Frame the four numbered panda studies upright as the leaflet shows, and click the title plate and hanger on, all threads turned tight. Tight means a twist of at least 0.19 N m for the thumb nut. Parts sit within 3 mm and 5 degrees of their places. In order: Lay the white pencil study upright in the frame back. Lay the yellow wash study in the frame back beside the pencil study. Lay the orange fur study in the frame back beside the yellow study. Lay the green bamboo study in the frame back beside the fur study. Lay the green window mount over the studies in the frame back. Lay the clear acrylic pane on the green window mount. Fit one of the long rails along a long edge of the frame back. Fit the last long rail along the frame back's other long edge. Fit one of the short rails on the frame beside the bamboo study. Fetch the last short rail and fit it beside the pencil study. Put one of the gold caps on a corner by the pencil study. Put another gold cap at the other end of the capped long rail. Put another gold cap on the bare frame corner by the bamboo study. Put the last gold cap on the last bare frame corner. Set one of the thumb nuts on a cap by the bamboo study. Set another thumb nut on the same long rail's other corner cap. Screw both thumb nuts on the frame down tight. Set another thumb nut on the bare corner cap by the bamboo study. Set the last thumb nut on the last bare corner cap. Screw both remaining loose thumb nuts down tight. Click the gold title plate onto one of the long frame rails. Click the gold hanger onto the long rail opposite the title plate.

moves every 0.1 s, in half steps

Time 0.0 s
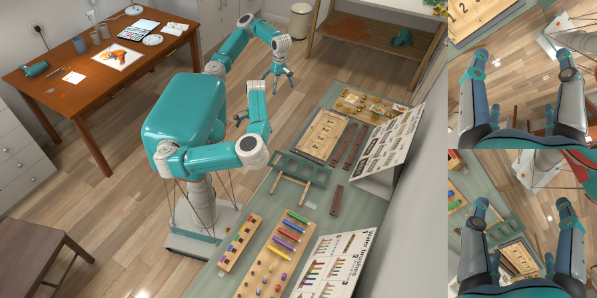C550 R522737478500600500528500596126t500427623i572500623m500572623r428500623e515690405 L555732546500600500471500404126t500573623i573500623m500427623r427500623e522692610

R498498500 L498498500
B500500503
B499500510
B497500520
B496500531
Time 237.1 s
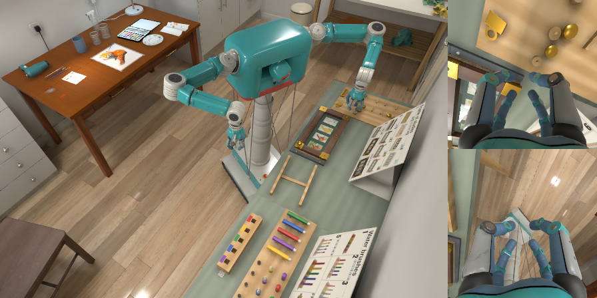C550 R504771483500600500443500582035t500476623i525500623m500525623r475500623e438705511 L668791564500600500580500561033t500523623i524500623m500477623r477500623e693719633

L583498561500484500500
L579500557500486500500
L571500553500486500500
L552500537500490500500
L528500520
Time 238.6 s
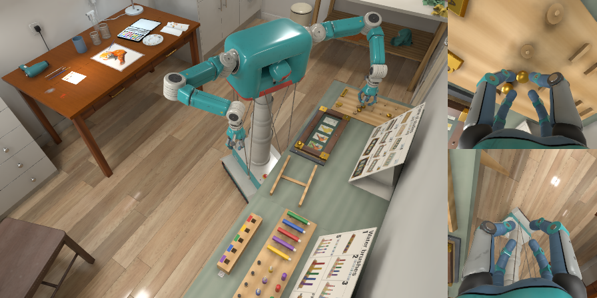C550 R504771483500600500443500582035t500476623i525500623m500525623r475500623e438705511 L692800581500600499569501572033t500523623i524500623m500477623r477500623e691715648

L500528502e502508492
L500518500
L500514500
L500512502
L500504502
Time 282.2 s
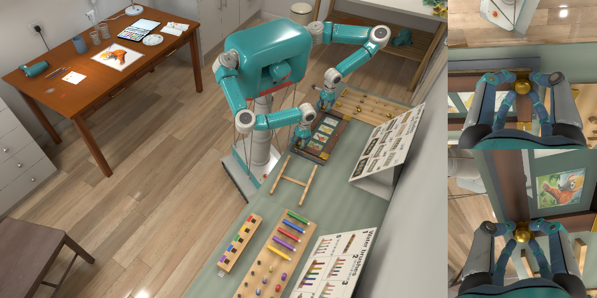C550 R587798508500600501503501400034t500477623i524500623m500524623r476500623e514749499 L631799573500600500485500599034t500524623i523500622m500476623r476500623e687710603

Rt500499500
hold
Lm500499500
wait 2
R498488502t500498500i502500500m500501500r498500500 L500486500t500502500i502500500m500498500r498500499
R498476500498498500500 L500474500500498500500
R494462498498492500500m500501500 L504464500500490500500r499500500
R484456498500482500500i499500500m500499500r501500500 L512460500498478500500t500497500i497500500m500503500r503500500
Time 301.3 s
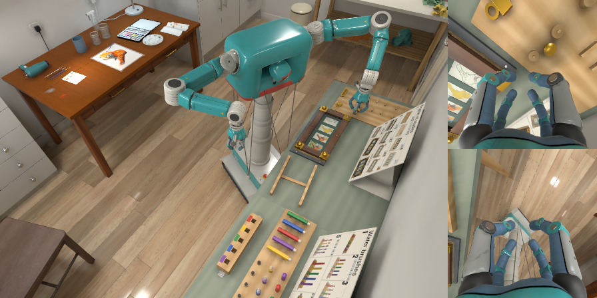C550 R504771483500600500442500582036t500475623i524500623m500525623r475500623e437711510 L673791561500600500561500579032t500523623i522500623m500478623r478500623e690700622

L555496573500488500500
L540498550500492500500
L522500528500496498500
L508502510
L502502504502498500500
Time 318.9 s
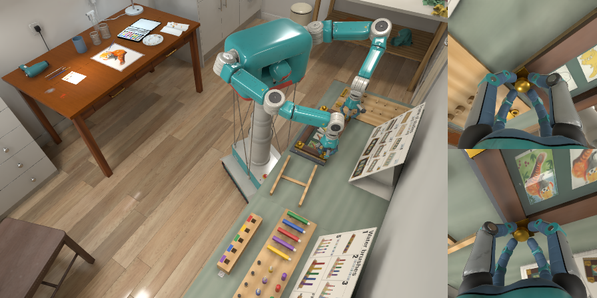C550 R615797489500600499600499494029t500479623i521500623m500521623r479500623e548735515 L660797553500600500464500407029t500521623i521500623m500479623r479500623e688703608

R500496502500384500500 L500496500500382500500
R500498502500384502500 L500498502500384500500e500500500
R500496502500382502500 L500498502500382500500
R498496502500384500500 L498496500500384500500
R498498500500384500500 L498496502500382498500e500498500
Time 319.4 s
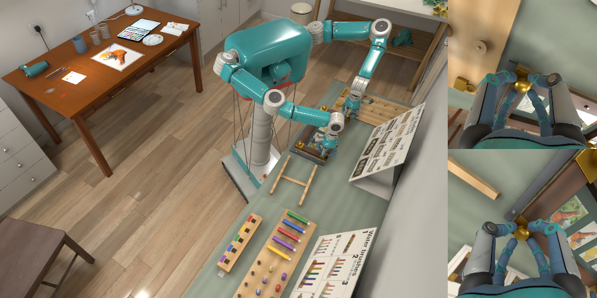C550 R615797489501600499560500580029t500479623i521500623m500521623r479500623e548735515 L660797553500600500559500419029t500521623i521500623m500479623r479500623e688704608

R500498502500384502500 L498496502500384498500
R500496502500384502500 L498498500500384500500
R500496502502382502500e502490500 L500498502500382500500e502500496
R498498500502382500500 L500496500500382500500
R498496500500386500500 L498496500500384500500
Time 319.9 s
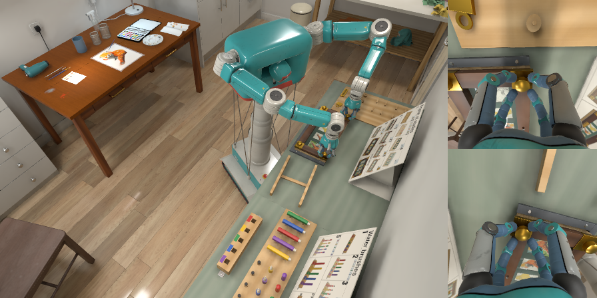C550 R615797488500600499456501590029t500479623i521500623m500521623r479500623e548733515 L660797553501600500599499516029t500521623i521500623m500479623r479500623e688704608

R498498502500392500500t500503501i495500500m500495500r504500500 L500498502500390500500t500495499i496500500m500504500r504500500e500498500
R500496502500432500500t500504501i494500500m500494500r505500500 L500498502500432500500t500494499
R500496502500476500500t500505500i494500500m500494500r505500500 L498498502500476500500t500495500i495500500m500505500r505500500
Rt500506500i499500500m500494500r505500500 L498498502t500501500i495500500m500505500r505500500
R500498502t500501499i500500499m500499499r505500500 Li495500500m500505500r505500500
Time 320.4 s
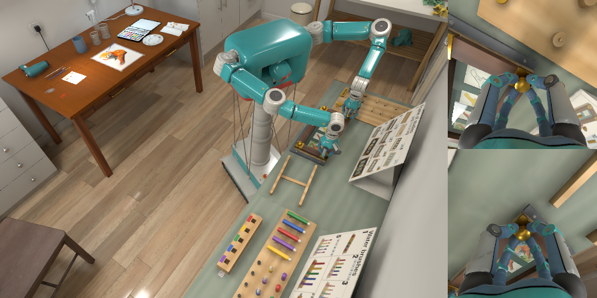C550 R615797489500600499417501556021t500482624i519500624m500517624r483500623e548733515 L660797553500600500577500564022t500518624i518500623m500483623r483500623e688704608

Rt500503499i494500498m500495498r503500499 Lt500496498i497500498m500503498r503500498
Rt500507496i487500494m500489494r508500495 Lt500491497i490500495m500509495r509500495
Rt500510495i484500493m500485493r511500494 Lt500487494i484500491m500515491r515500491
R500496502500508500500 L500496502498508500500i484500491m500516491r516500491
R500496502500548500500 L500496502498550500500t500489495
R500496502500592500500 L500496500500592500500r515500492
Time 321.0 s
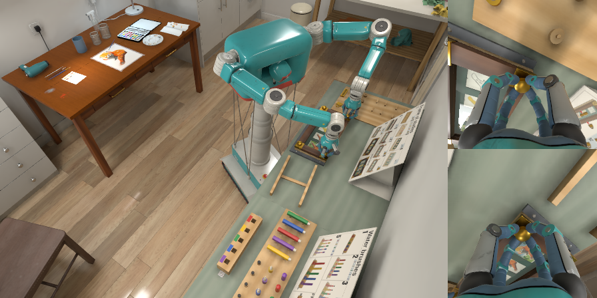C550 R615797488500600499427501568019t500484623i517500623m500516623r485500623e548734515 L660797553500600499587500550018t500516622i516500622m500484622r484500622e688704608

R500496502498612498500t500509496r512500494 L500496500500612500500
R500496502498616498500r511500495 L500496500500616500500e498496496
R498498502500618500500r512500494 L500496502498618500500
R498498504500618500500r511500495 L500496502498618500500
R500498504498618500500 L498496502500618500500
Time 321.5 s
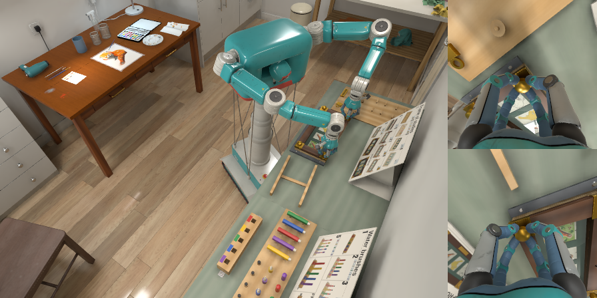C550 R615797488500600499526501596019t500483623i517500623m500515623r485500623e548735515 L660797553500600499585500447018t500516623i516500622m500484622r484500622e688704608

R500498504500616498500t500510495i485500493m500486493r513500494e500498500 L498496502500616500500e496496498
R500498504500616498500t500511494i484500492m500484492r514500492 L500496502500616500500
R498498504500618498500t500513494i482500491m500483491r516500491 L498496502500618500500i485499492m500515492r515499492
R500498504500618500500 L498496502500618500500t500489494i485499492r515499492
R500498504500618500500t500512494 L498496502500618500500i485499492r515499492e498498496
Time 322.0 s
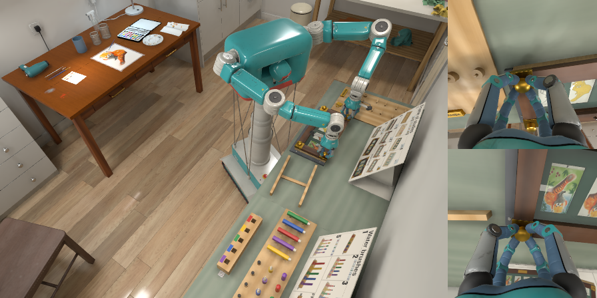C550 R615797488500600499598500519018t500484623i516500623m500515623r485500623e548735516 L660798553501600500490500400018t500516623i516500622m500484622r484500622e688704608

R500496506498616498500 L498496502500616500500i485498492r515498492
R500498506498616498500 L498496500500618500500i485498492r515498492
R500498504500616498500 L500496502500616502500i485498493r515498493e498496498
R500496504500616498500e502498498 L500496502500616502500i485498493r515498493
R500498504500616498500 L498496500500618500500i485498493r515498493
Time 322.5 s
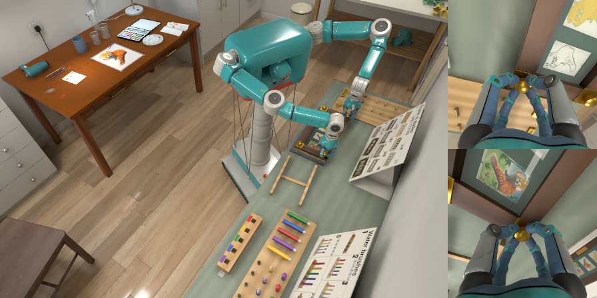C550 R615797488500600499561499421018t500484623i516500623m500516623r484500623e548736516 L660798553500600500407500464018t500516622i516500623m500484622r484500623e687703607

R500498504500616500500 L498498500498616500500i485498492r515498492
R500496504500616500500 L498498502498616500500i485498492r515498492
R502498504498618498500 L498496502500618500500i486498492r515498492
R502498504498618498500 L498496500500618500500i486497492r515497492e498498496
R500496504500616498500 L498498500500616500500i485497492r515497492
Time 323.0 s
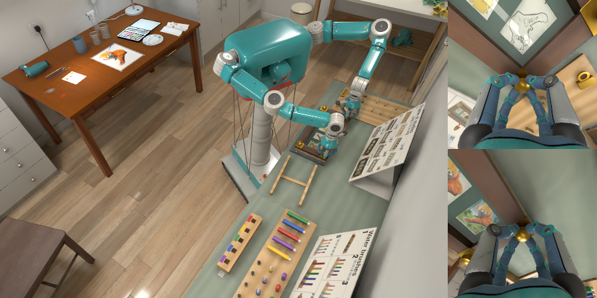C550 R615797488500600499467499406018t500484623i516500623m500516623r484500623e548737516 L660798553501600500419501559018t500516622i516500622m500484622r484500622e688703607

R500498504500616498500 L498496500500616500500i486497493r515497492
R500498504498616500500 L498496502500616500500i486497493r515497492e498496498
R500498504498616500500e504498502 L498498502500618500500i486497493r515497492
R500498502500608498500 L498498500500610500500i486497493r515497492
R500498502500568498500 L498496500500568500500i486497493r515497492
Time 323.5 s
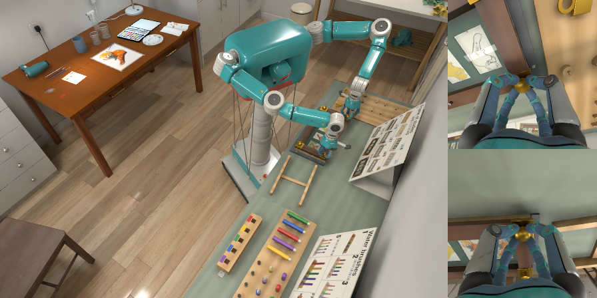C550 R615797488500600499400500496018t500484623i516500623m500516623r485500622e548737516 L660798553501600500525500597018t500516622i516500622m500485622r484500622e687703607

R500496502500524500500 L498496502500524500500t500488494i486497493r515497492
Li486497493r515497492
R500498502500500500500 Li486497493r515497492
Li486497493m500516492r515497492
Rt500509496i487500494m500486493r512500494 Lt500491496i489497495m500512495r511497495
Rt500503499i495500498m500495498r504500498 Lt500497499i496499499m500504499r504499499
Rt500499500i501500500m500501500r499500500 Lt500501500i501500500m500499500r499500500
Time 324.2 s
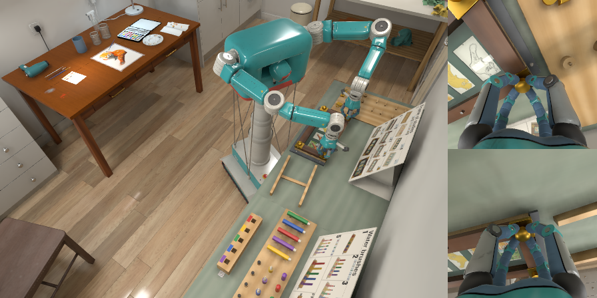C550 R615797488500600499400500507019t500484623i517500624m500517624r484500623e548737517 L660798553501600500535500594019t500517623i516500623m500484623r483500623e687703607

Rt500498500i502500500m500502500r498500500 Lt500502500i502500500m500498500r498500500
Rt500497500i503500500m500503500r497500500 Lt500503499i503500499m500497499r497500499
Rt500496500i503500500m500503500r496500500
Rt500497500r497500500 Li502500500
R498496502i502500500m500503500 Lt500501500i502500500m500498500r499500500
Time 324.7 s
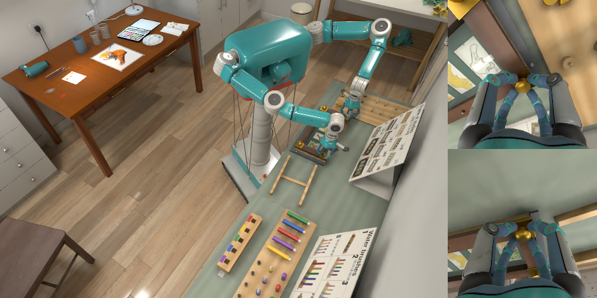C550 R615798489500600499400500506028t500479623i521500624m500520624r480500623e548737517 L660798553501600500535500594026t500520622i519500622m500481622r480500622e687703607

R498496502500492500500 L500498500500492500500t500501501i502500501m500498501r499500501
R498496500500452500500m500501499r499500500 L500498500500452500500t500501501r498500501
R500496500500408500500 L500496502500408500500t500501501
R500496502500388500500 L500496502500388500500i501500500m500499500e500498500
R500496502500382502500 L500496502500382500500
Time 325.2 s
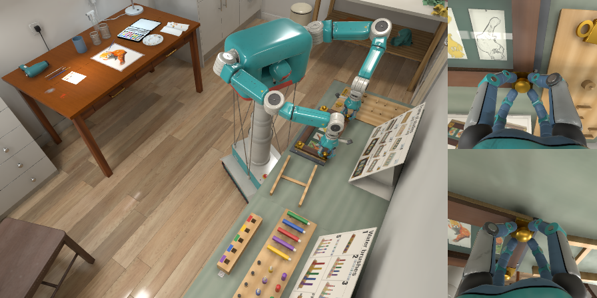C550 R615797489500600499419500442029t500479623i522500624m500522623r479500623e548737516 L660797553500600500468500595029t500521623i521500623m500479623r479500623e687703607

R498496500500382502500 L500496500500382500500
R500496502502382500500 L500496502500382500500e500498502
R498496502502382500500 L500496502500382500500
R498496500500382500500 L498496502500384500500
R500498502500384500500e502490498 L498498502500384500500
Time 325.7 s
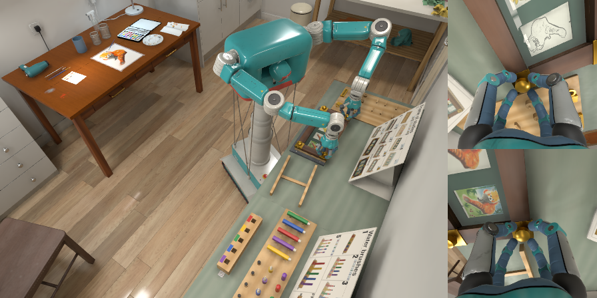C550 R615797488501600499506499400029t500479623i522500624m500522623r479500623e548737516 L660797553500600500403500524030t500521623i522500623m500478623r478500623e688703608

R500498502500382502500 L500498502500382498500
R498496500500382502500 L500498502500382498500e498498496
R498498502502382500500 L498498502500382500500
R498496502502384500500 L498496500500384500500
R500496502500384502500 L500496502500384500500e500500500
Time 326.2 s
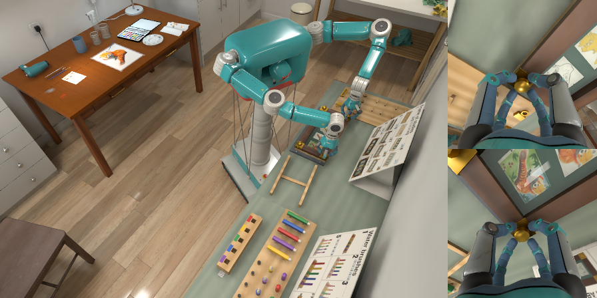C550 R615797489500600500596499471029t500479623i522500624m500522623r479500623e548735515 L660797553500600500444500417030t500521623i522500623m500478623r478500623e688704607

R500496502500382502500 L500498502500382500500
R500496502500382500500 L500498502500382500500
R498498500500384500500 L500498502500384500500e500500500
R498498500500384502500 L498496502500384498500
R500496502500382502500 L498496500500382498500
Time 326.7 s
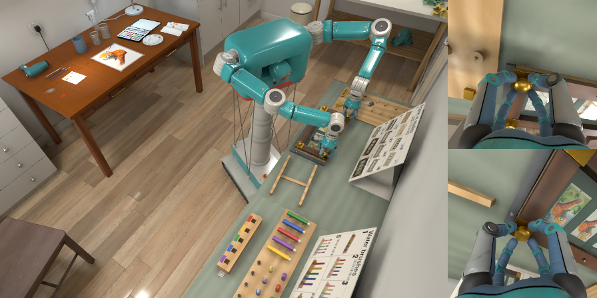C550 R615797488500600499576501565029t500479623i522500624m500522623r479500623e548735516 L660797553500600500539500408030t500521623i522500623m500478623r478500623e688703608

R500496504502384500500 L498498502500384500500e500500500
R498496502502382500500 L500498502500382500500
R498498500500382500500 L500496500500382500500
R500498502500382500500 L500496502500384500500e500500500
R500498502500382502500 L500498502500384500500
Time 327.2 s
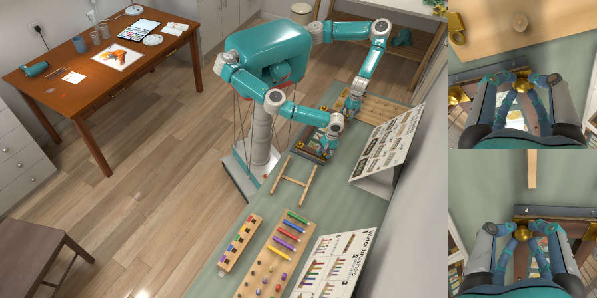C550 R616797489500600500466501594029t500479623i522500624m500522623r479500623e548735515 L660797553500600500600500504030t500521623i522500623m500478623r478500623e688704608

R498496502500382502500 L498498500500382500500
R498496502500390500500t500504500i494500499m500497500r503500500e498492494 L498498502500390500500t500495500i496500500m500503500r504500500e498500500
R500496500500432500500t500505500m500496500r504500500 L498496502500432500500m500504500r505500500
R500496500t500505500i494500499m500496500 L498496502500476500500t500494500i496500500m500504500r505500500
Rt500505500i499500500m500496500r504500500 L500498502t500499500i495500500m500504500r505500500
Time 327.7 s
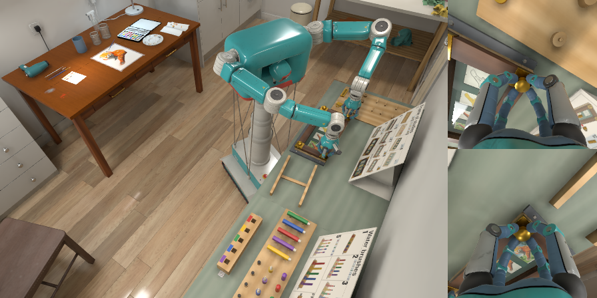C550 R615797488500600499417501555023t500483624i518500624m500519623r482500623e549733516 L660797553500600500577500563023t500518624i519500623m500482623r482500624e688704608

Rt500500499m500501500r504500500 Lt500500499i499500500m500504500r501500500
Rt500502499i498500499m500499500r501500500 Lt500495498i496500498m500503499r504500498
Rt500507497i491500496m500492497r506500497 Lt500490496i490500495m500508496r510500495
Rt500511495i485500493m500486494r512500494 Lt500489495i488500494m500511494r513500493
R498498502500508500500t500513494i481500491m500483492r515500492 L498496502500508500500t500490496
R498498502500548498500i482500491 L498496502500550500500t500491496r511500495
